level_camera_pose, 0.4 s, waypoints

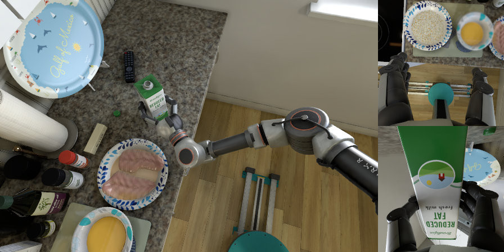R -136 586 325, -57 1 82, -82 0 -57, 63, tips 0 -43 145, 23 39 147, 0 38 147, -23 37 147. L -149 471 -320, -42 90 12, 26 0 96, 126, tips 0 76 145, 23 -74 147, 0 -74 147, -23 -74 147. Camera 712, -1 93 37, 100 2 0
R466647331443501582418500443063t500500500i500500500m500500500r500500500 L463618170458590512526500596126t500500500i500500500m500500500r500500500

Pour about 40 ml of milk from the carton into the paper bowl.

R466635331442500582418500442047t500514498i500494499m500491499r500490499
